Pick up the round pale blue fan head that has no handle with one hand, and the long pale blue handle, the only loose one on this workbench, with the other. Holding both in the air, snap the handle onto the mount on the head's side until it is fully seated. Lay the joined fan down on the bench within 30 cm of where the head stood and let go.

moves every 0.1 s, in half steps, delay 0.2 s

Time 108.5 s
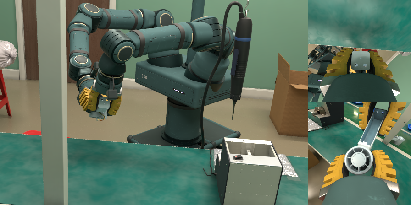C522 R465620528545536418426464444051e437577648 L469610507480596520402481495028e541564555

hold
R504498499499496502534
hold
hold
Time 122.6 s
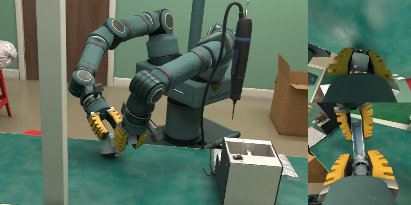C522 R476631513557547432423502437033e463586626 L488631495478594525416495446027e549575550

hold
hold
hold
hold
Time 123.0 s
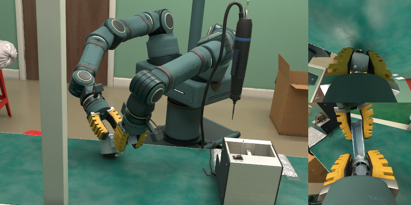C522 R476631513557547432423502437033e463586626 L489631495478594525416495446027e550575550

hold
hold
L515492486
R488526509 L513492486
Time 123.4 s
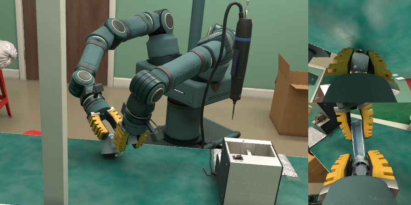C522 R476631512557547432423502437033e463586626 L489631495479594525416495446027e550575550

R489526507 L510490489
L508490492
R491524504 L507490494
L505492495
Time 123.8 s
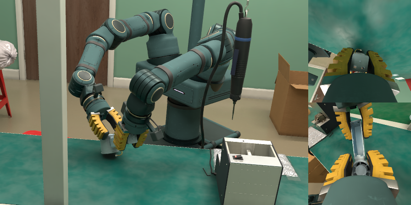C522 R476631513557547432423502437033e463586625 L489630495479595524416495445027e550575550

R494524501 L505494495
L503494497
hold
hold
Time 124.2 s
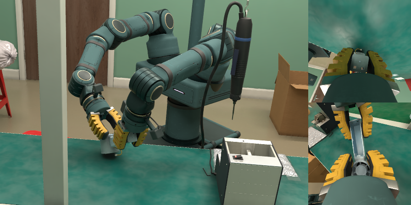C522 R475631513556548433422503437033e463586625 L488630496479595524417495445027e550574550

hold
hold
R496524501501502504490 L503494495
R498524499 L503492495
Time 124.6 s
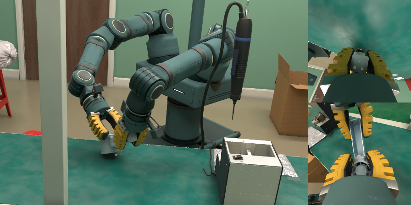C522 R475631513556548433422503437033e463586625 L488629496479595523417495445027e551574550

R500524498 L503490497
R501524498 L503488497
R501524498 L503486497
R500524500 L503488495
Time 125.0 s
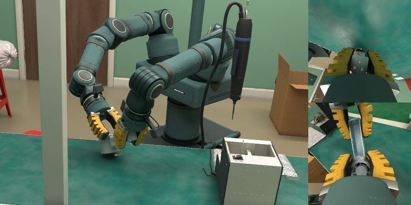C522 R476631512556548432422502438031e463585625 L488629496479595523417495445027e551573550

R498524500
hold
R498524500502500501490 L505492495
hold
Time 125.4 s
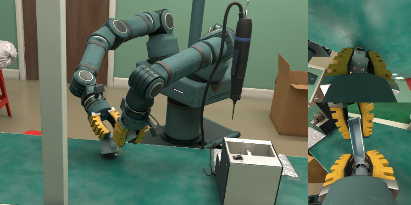C522 R476631512556548432422502437028e464586625 L488628496479595524417495445027e551573550

R498524500500500502500
hold
hold
R497518503 L503496495
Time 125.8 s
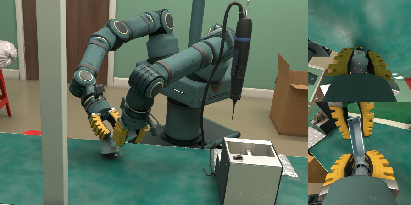C522 R476631511556548433423502437027e465586624 L488628496479595524417495445027e551573550

R497514503 L501498498
R498508500
R498502500 L500500500500500498500
R500496500500502500504
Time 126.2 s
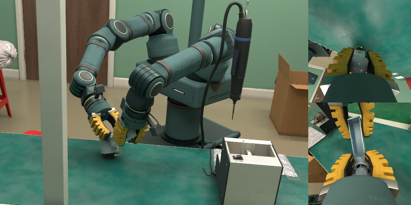C522 R476631511556548433423502437027e464586624 L488627496479595524416495445027e551572550

R500494500500502498540
R500494500500500498540
R500496498500500500540
R500500500500500500540
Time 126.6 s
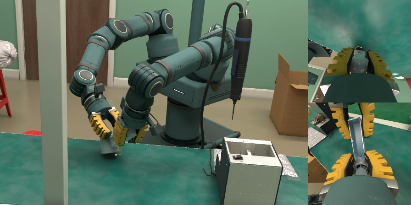C522 R477630511556548433422503437024e464585625 L488627496479595524416495445027e551572550

R502502500500500500540
R500500500500500500522
hold
hold
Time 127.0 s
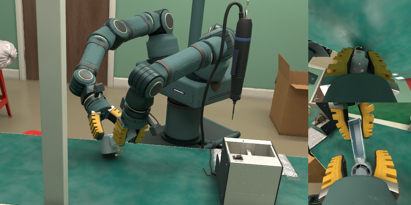C522 R476630511556548433422503437062e464585625 L488627496479595524416496445027e551572550

hold
hold
hold
hold
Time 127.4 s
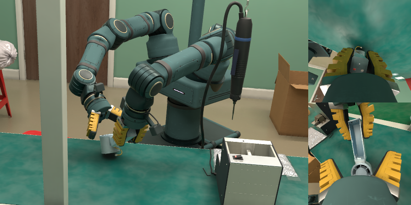C522 R476630511556548433422503437087e464585625 L488627496479595524416496445027e551572550

R499498502 L500496500
R498494507498502500496 L500490500
R492488510496502499500 L499480502502500501500
R491484515496500499493 L499472504503500503500
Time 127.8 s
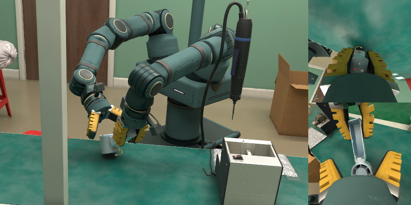C522 R476630512556548433422503437087e464585625 L488627496480595524416496445027e551572550

R490482517496500499500 L499466506508498506500
R490480519495500497497 L500464508513498509500
R490480517495500497500 L500462508513498511500
R492482516496500499500 L500464508513498511500
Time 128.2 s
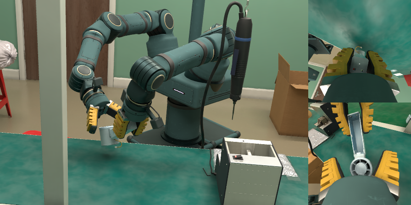C522 R475626515556545431422501438078e459581628 L488621497476593527417495444027e551570550

R495486514 L500470508511498510500
R494490510498500499500 L499480506508500506500
L499490502505500503500
R500500500500500500497 L498498500
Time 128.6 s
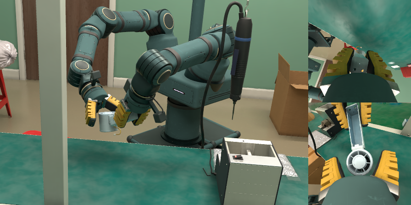C522 R473623518556543429422500438078e453577632 L488614499469589534418494443027e552569550

R500500500500500500497
R500500500500500500497
hold
hold
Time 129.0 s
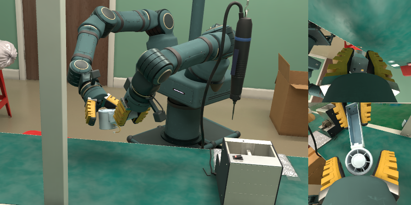C522 R473623518557542429422500438076e453576633 L488613499469588535418494443027e552569550

hold
R501502498499500504500
R501502496498500507500
R503502495498500509500
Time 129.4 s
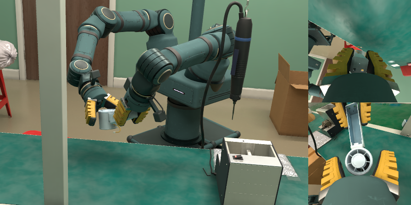C522 R473623518556542429422500438076e453577633 L488614499469588535418494443027e552569550

R501502498500500508500
hold
R500500498500500502500
hold
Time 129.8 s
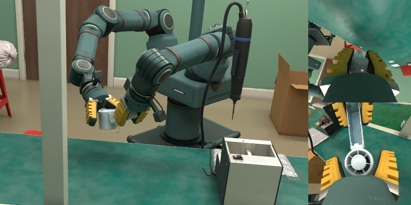C522 R473623517554545429422495438076e454576632 L488614499469588535418494443027e552569550

R500500500500500500460
R500500502500500500460
R500500500500500500460
hold
R500500500
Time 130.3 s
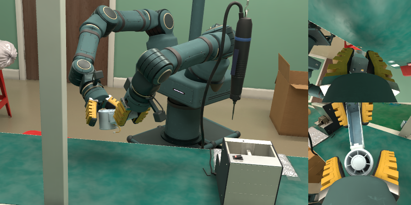C522 R473623517554545429422494437076e454575632 L488614499469588535418494443027e552569550

R500500500500500500460
R500498500500500500490
R500500500500500500490
R500500502500500500490
